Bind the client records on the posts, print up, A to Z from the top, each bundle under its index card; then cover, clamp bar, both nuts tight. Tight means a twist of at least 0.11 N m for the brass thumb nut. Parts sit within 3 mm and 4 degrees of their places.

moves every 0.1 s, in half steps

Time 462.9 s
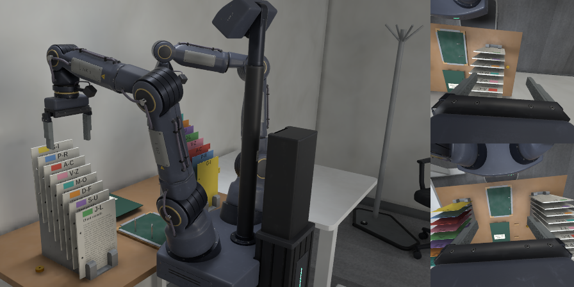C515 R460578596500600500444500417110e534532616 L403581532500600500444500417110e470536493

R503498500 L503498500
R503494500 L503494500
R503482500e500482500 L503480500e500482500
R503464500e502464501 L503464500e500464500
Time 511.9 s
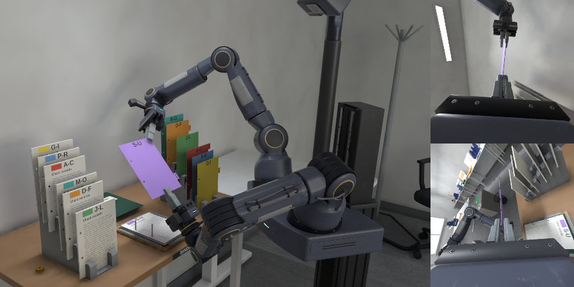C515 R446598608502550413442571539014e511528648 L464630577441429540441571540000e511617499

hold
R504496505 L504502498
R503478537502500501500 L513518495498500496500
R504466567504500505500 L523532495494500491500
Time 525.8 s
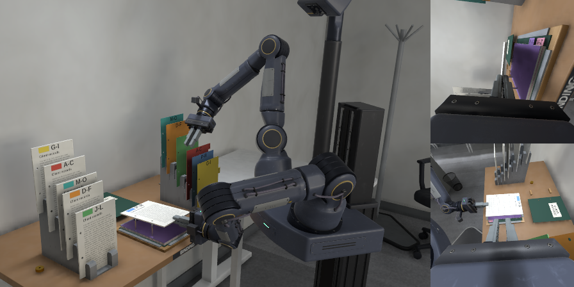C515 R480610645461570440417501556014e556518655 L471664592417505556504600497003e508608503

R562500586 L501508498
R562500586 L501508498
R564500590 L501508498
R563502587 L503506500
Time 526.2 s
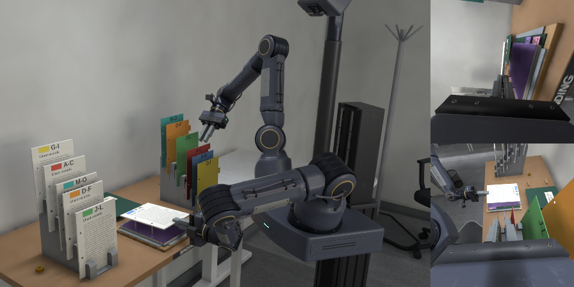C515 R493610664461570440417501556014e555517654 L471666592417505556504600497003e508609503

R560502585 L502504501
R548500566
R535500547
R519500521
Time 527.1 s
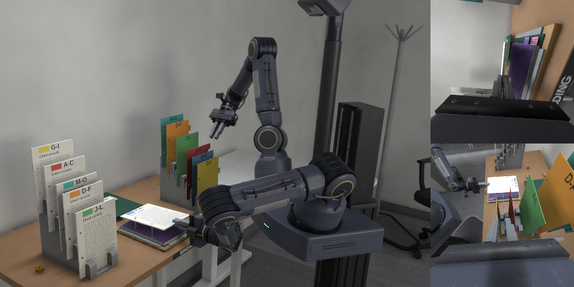C515 R502611677461570440417501556014e544519656 L471666592417505556504600497003e508611503

R500540500502502501500 L501524498
R501548498 L501528498
R503552500e437522519 L503524500
R503550500 L503516500
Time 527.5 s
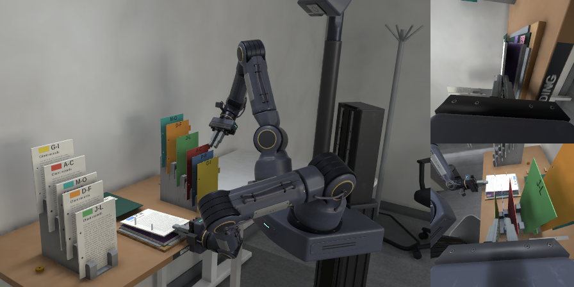C515 R502622677461571441417501556014e533523660 L471672592417505556504600497003e508615505

R502538501
R503526500
R503512500 L501498498
hold
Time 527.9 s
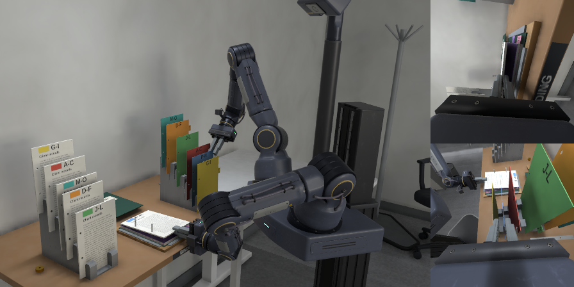C515 R501628677461571441417501556014e526526663 L471674592417505556504600497003e508616505

hold
R501498498500500500486 L503498500500500500514
L503498500500500500506
hold
hold
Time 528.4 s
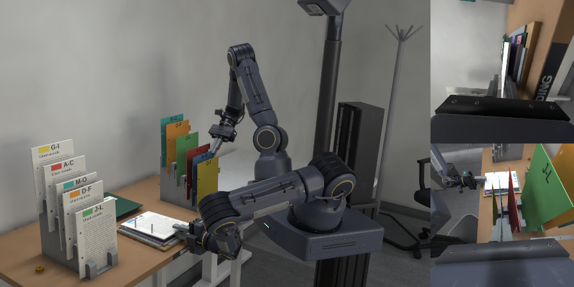C515 R501628677461571441417501556000e526526663 L471673592417505556505600497017e508615505

hold
hold
R504496498 L504498498
R504482498 L512498497
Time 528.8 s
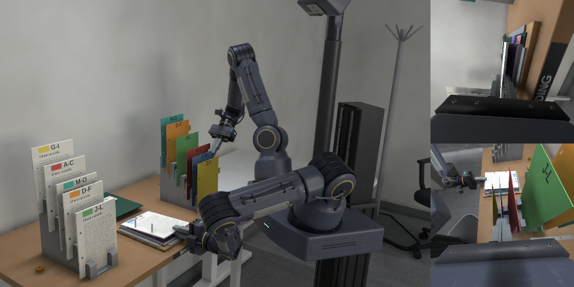C515 R501628677461571441417501556000e527526663 L471674592417506556505600497009e508616505

R503464500 L522496496
R503446500 L535494496502500501500
R501438496 L541490495502500504500
R493438483 L529474494510500514500e509520487
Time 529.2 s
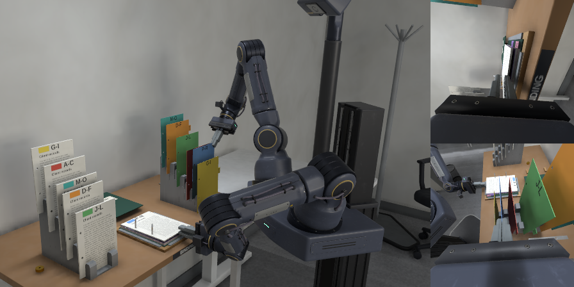C515 R501618677461571441418501557000e537521658 L477673591417504556504600498009e509617504

R482442467 L513456492515500523510
R465466443 L504448491519500528500
R450486422 L503446490521500530500
R442496412 L499448484521500530500
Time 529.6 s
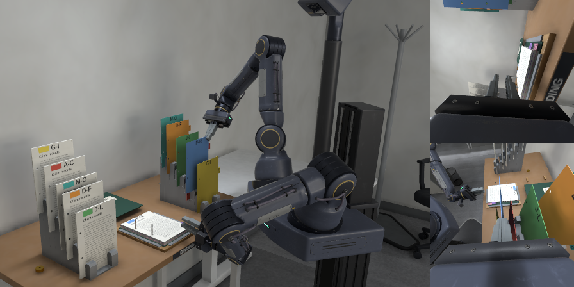C515 R494611666461571441417501556000e554517655 L478662590418481555484598511019e511621502

R444498413 L496448482519500528500
R444498413 L492448477519500528500
R444498413 L488446472519500528500
R444498413 L484448467519500528500
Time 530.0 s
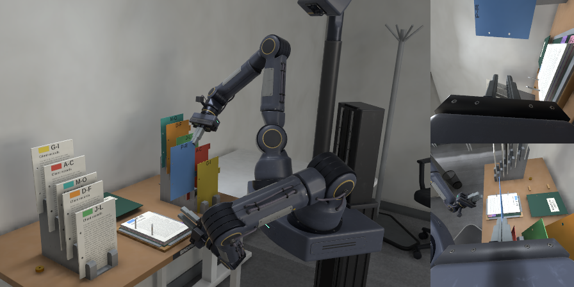C515 R482611649461571441417501556000e557517655 L477653586424460551467592523019e511621501

R442498412 L482448463521500530500
R441498414498500499500 L479448460521500530500
R441494414495500494500 L477450459519500528500
R446490424489500485500 L483462468514500522500
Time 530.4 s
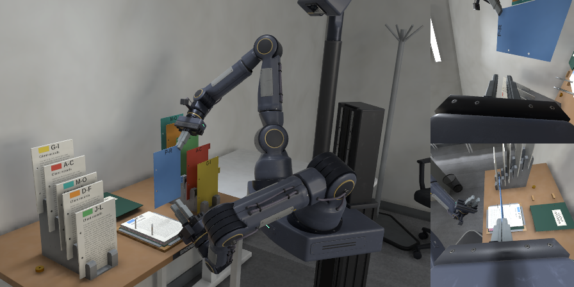C515 R469610631462571441417503556000e549518656 L472642578435438544449578535019e512621499

R448484436483500478500 L489472477510500517500
R455480453480500473500 L495484487e505506493
R466480466479500470500
R471478472478500469500
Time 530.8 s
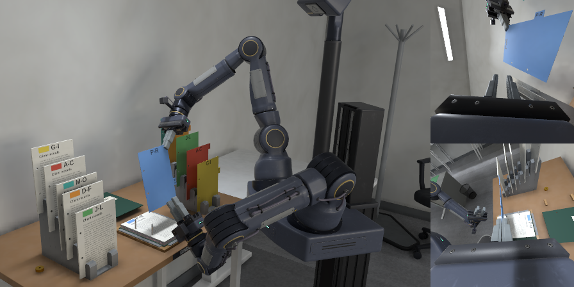C515 R458607617477568431420528554000e534520653 L470637573442429540441571540019e513621498

R471478475479500470500
R472478477479500470500
R471476475479500470500
R471476475478500472500
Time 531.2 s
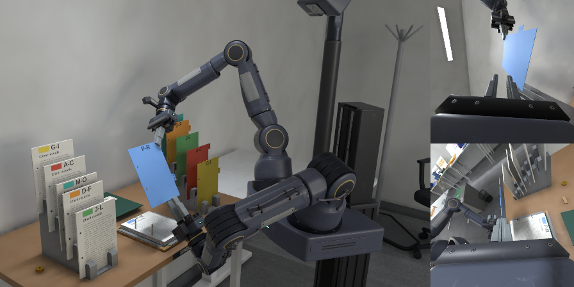C515 R451602612492560421430553548000e521524650 L470637573441429540441571539019e513621498

R473478479478500472500
R478482482482500477500
R485486487489500485500
R495492494496502492500
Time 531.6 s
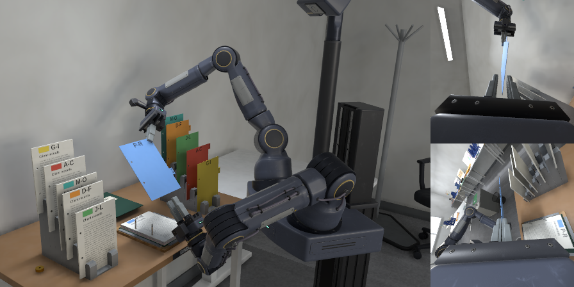C515 R446598608502551414440570540000e512528649 L470637574441429540441571539019e513621498

R501496498
hold
R504498498499500502500
hold
